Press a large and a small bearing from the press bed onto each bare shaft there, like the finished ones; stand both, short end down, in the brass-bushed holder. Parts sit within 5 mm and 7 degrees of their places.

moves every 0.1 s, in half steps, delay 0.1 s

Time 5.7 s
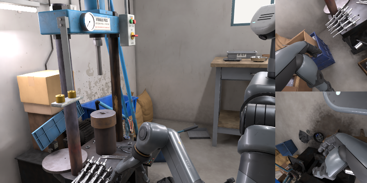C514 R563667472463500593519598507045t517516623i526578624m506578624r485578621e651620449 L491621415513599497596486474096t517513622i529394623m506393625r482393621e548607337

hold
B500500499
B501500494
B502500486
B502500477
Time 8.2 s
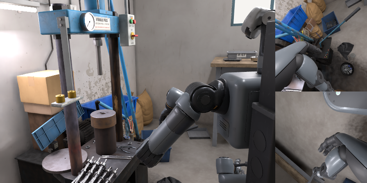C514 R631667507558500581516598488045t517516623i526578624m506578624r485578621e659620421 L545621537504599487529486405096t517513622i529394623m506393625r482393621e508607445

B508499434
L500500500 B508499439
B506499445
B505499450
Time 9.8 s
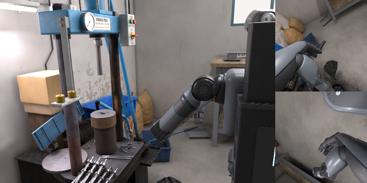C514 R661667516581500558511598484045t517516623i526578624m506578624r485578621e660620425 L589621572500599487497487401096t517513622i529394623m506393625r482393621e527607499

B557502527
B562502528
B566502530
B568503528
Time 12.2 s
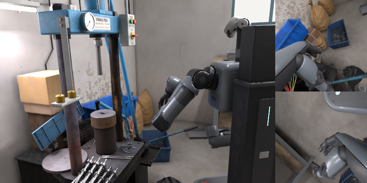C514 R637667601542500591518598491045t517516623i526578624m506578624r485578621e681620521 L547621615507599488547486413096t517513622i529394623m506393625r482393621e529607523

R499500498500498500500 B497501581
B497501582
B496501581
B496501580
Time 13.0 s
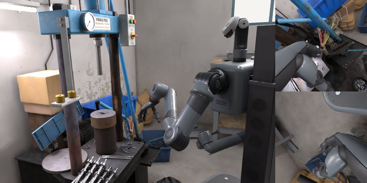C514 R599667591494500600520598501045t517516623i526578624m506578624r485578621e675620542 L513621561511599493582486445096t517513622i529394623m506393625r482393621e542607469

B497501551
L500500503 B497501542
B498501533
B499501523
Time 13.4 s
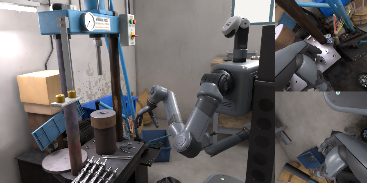C514 R590667585481500598520598504045t517516623i526578624m506578624r485578621e672620546 L509621544512599494589486456096t517513622i529394623m506393625r482393621e549607457

R501500502 L501500502 B499501512
R501500502500502500500
hold
hold
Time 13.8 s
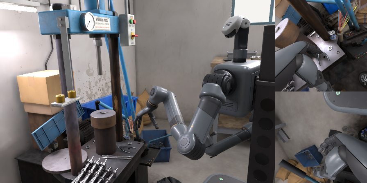C514 R589667585479500598520598504045t517516623i526578624m506578624r485578621e672620547 L509621541512599494590486459096t517513622i529394623m506393625r482393621e551607455

hold
Lt503498501i500498499 B500500500
Lt530479502i501494497m500493499r500498499
Lt556449492i502478487m500482496r499488495
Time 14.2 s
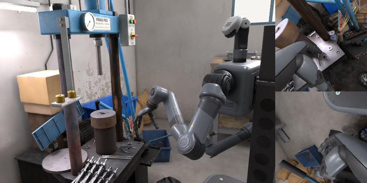C514 R589667585480500598520598504045t517516623i526578624m506578624r485578621e672620547 L509621541512599494590486458096t519512622i529394623m506393625r482393621e551607455

Lt557422472i504469480m500466487r498480491
Lt523411455i504469477m500468484r497468480
Lt489428459m500478487r498479485
Li501493493m500487489r499488490
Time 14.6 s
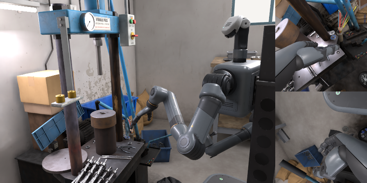C514 R589667585480500598520598504045t517516623i526578624m506578624r485578621e672620547 L509621541512599494590486459039t577414583i533361602m506355610r479363604e551607455

Lt485486493i500497497m500496496r499494494
Lt497503506i499506505m500520512r500503502
Lt493511513i498513511m500575517r505545520
Lt485517516i498519515m500604480r508593502
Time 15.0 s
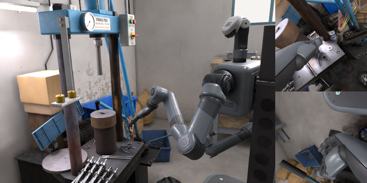C514 R589667585480500598520598504045t517516623i526578624m506578624r485578621e672620547 L509621541512599494590486458016t562404582i532367607m506377621r480370609e551607455

Lt474518513i498519512m500583446r508595458
Lt480511506i498515507m500538444r504558440
Lt489505501i499508503m500506471
Lt497504502i500502500m500500491
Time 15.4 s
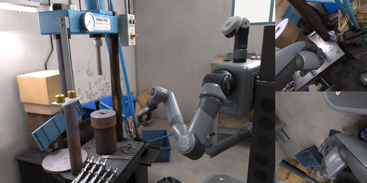C514 R589667585480500598520598504045t517516623i526578624m506578624r485578621e672620547 L509621541512599494590486459000t537420594i529391622m506460567r487463564e551607455

Lt499502500i500499498r500500496
R499498506 L494504499t499502501i500497498
R494492518500502500500 L485512497499498498500t498501500i500497498r500500499
R488482536 L470524491499496498500i500496497
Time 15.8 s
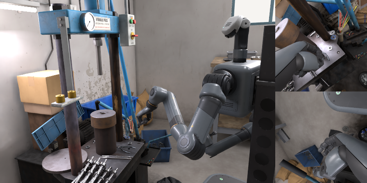C514 R589667585480500598520598504045t517516623i526578624m506578624r485578621e672620547 L508622541513599494590486459000t536422594i529394623m506460565r487463560e551607455

R483474555500504500500e487510528 L453538483499494498500i500496497
R482472558500504500500e485514542 L443546474497490500500
R485478548e487510538 L443550464498488504500
R490486529500502500500e491506527 L444548453499490511500
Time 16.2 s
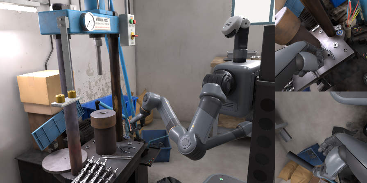C514 R585661597482500598520598503045t517516623i526578624m506578624r485578621e669622554 L496631535513599494593485465000t535423595i529394623m506460565r487463559e552607452

R497494512e496504514 L446546446497490515500
Re498502504 L449546443495492517500
L451546442493494516500
L456546445493494516500
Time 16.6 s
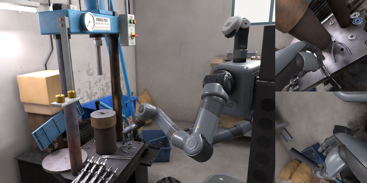C514 R585660599483500598520598503045t517516623i526578624m506578624r485578621e668623556 L486640524504600491595493471000t535423595i529394623m506460565r487463559e556605447

L467544455494496512500
L479538471496498508500
L489526486497498505500
L496514495
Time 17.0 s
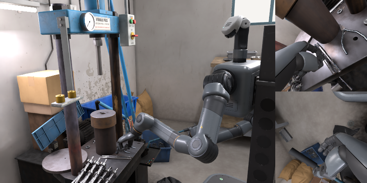C514 R585660599483500598520598503045t517516623i526578624m506578624r485578621e668623556 L479650516497599487597500474000t535423595i529394623m506460565r487463559e560605444

hold
L500502500
hold
hold
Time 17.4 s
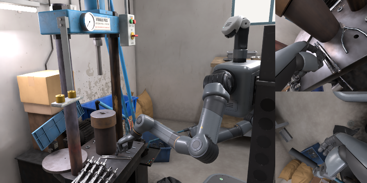C514 R585660599483500598520598503045t517516623i526578624m506578624r485578621e668623556 L479650515496599487597500474000t535423595i529394623m506460565r487463559e560605444

L500502500
L497508500
L496514501
L496514501
L497510500i500496497
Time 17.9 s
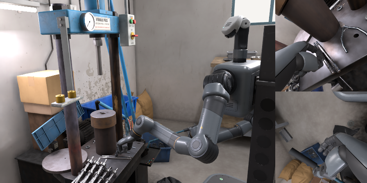C514 R585660599483500598520598503045t517516623i526578624m506578624r485578621e668623556 L478652516496599487597500474000t535423595i529393623m506460565r487463559e560605445

Li500496497
Li500496497
Li501496496
hold
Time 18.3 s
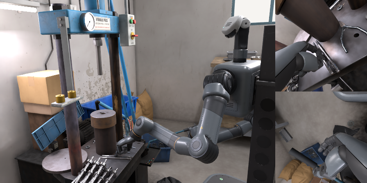C514 R585660599483500598520598503045t517516623i526578624m506578624r485578621e668623556 L478653516496599487597501474000t535423595i529393623m506460565r487463559e560605445

Li500497495
hold
Li500496497
L499502498i500499500
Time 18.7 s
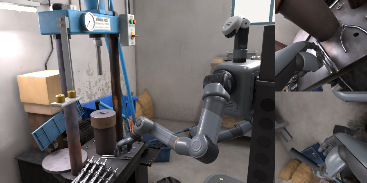C514 R585660599483500598520598503045t517516623i526578624m506578624r485578621e668623556 L478653515496599487597500474000t535423595i530389618m506460565r487463559e560605445

L499502496i500501502
L500504490
L499504483i500503503
L497504480
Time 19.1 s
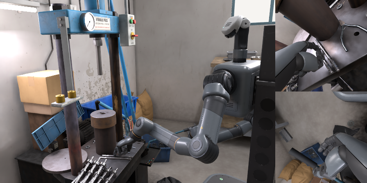C514 R585660599483500599520598503045t517516623i526578624m506578624r485578621e668623556 L477654515496599487597500474000t535423595i530387618m506460565r487463559e561605444

L497504480i499505503
L498504478
L498504478
L499506480
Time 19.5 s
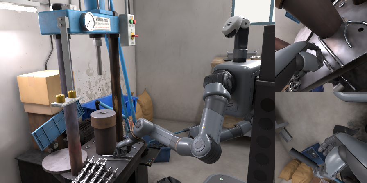C514 R585660599483500599520598503045t517516623i526578624m506578624r485578621e668623556 L477653511495599487596501474000t535423595i530388620m506460565r487463559e562604442

L500506484
L500506490
Li500504501
hold
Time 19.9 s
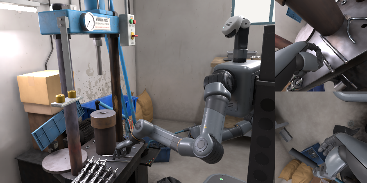C514 R585660599483500599520598503045t517516623i526578624m506578624r485578621e668623556 L477653508495599487596501474000t535423595i530389620m506460565r487463559e563603440

hold
Li500504502
L500500500500500500500
L500496497
L502494496499498496500
L505484506499500496500i500502500
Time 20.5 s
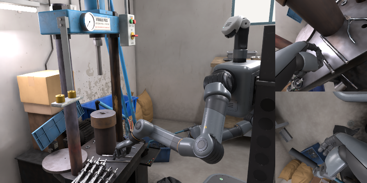C514 R585660599483500598520598503045t517516623i526578624m506578624r485578621e668623556 L476653508495599488596502473000t535423595i529392622m506460565r487463559e564603440

L509476524502506499500i500502500
L516476549504510499500i500498499
L521482571507514499500i500496499
L523490587511518501500
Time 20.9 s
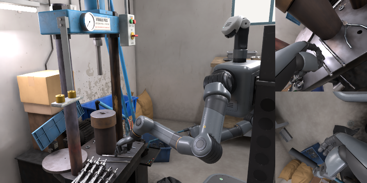C514 R585660599483500598520598503045t517516623i526578624m506578624r485578621e668623556 L479649515496599490595501469000t535423595i529393622m506460565r487463559e561604442

L524496591511520501500i500498499
L524500594512522503500
L524502594511522504500
L522504595509522505500e477514539
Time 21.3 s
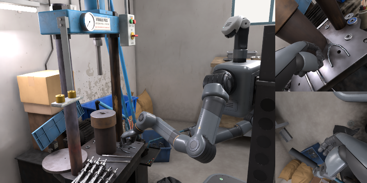C514 R585660599483500598520598503045t517516623i526578624m506578624r485578621e668623556 L484648535493600498589505455000t535423595i530390621m506460565r487463559e558608450

L519504595509522505500
L517506594509522505500
L514508594509520505500
L507514579507514505500
